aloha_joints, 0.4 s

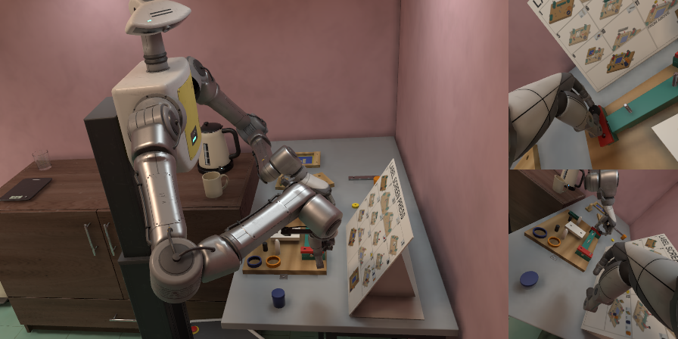R joints 12 63 -24 123 87 -67 -43, 465 -298 151, 0 0 -100, 13 99 0, 17, tips 16 27 122, 17 75 123, 7 47 80, -11 43 71. L joints 28 34 -72 116 0 -80 78, 499 70 58, 0 1 -100, -99 11 0, 7, tips 17 -35 122, 18 -69 124, 7 -48 68, -11 -47 60. Torso joints 909. Base. Camera 399 -1259 922, -7 89 -45, 99 3 -11
[0.495, 0.595, -1.263, 2.028, -0.002, -1.404, 1.357, 0.07, 0.017, -0.035, 0.122, 0.018, -0.069, 0.124, 0.007, -0.048, 0.068, -0.011, -0.047, 0.060, 0.214, 1.102, -0.412, 2.143, 1.517, -1.173, -0.748, 0.17, 0.016, 0.027, 0.122, 0.017, 0.075, 0.123, 0.007, 0.047, 0.080, -0.011, 0.043, 0.071, 0.909, 0.000, 0.000, 0.000]

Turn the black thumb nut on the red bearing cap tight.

[0.593, 0.743, -1.343, 2.050, 0.155, -1.057, 1.069, 0.00, 0.019, -0.061, 0.111, 0.024, -0.042, 0.108, 0.007, -0.048, 0.068, -0.011, -0.047, 0.060, 0.214, 1.104, -0.410, 2.146, 1.518, -1.173, -0.746, 0.17, 0.016, 0.028, 0.122, 0.017, 0.075, 0.123, 0.007, 0.047, 0.080, -0.011, 0.043, 0.071, 0.908, 0.000, 0.000, 0.000]
